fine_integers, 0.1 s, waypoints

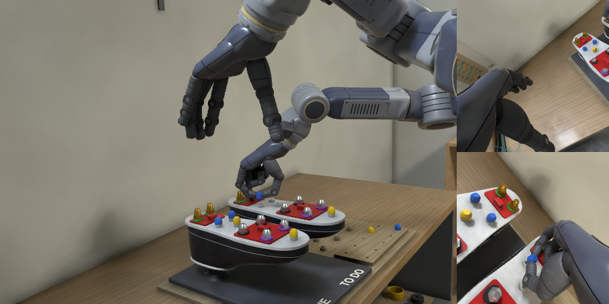R 608 -59 163, 0 0 -100, 94 34 0, 3, tips 18 33 106, 19 59 108, 7 45 63, -10 43 56, -22 42 51. L 392 266 381, 0 0 -100, -100 0 0, 96, tips 15 12 123, 21 -106 124, 4 -106 125, -13 -107 122, -28 -104 102. Base. Camera 2 747 482, 64 -74 -20, -77 -64 -6
60816,-5857,16282,18066,25645,19,316,1783,3346,10604,1857,5856,10782,678,4468,6309,-984,4253,5602,-2189,4184,5093,39213,26553,38062,-22217,22212,40,9600,1506,1200,12308,2108,-10567,12423,400,-10620,12530,-1252,-10690,12154,-2812,-10438,10222,0,0,0

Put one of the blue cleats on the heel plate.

60726,-6009,15698,18093,25595,-32,43,1839,3887,10333,1972,5172,10439,679,4469,6301,-994,4271,5589,-2134,4145,5120,39339,26641,38082,-22217,22215,30,9600,1506,1198,12309,2108,-10565,12424,400,-10619,12530,-1252,-10691,12154,-2812,-10437,10222,-2,-22,3
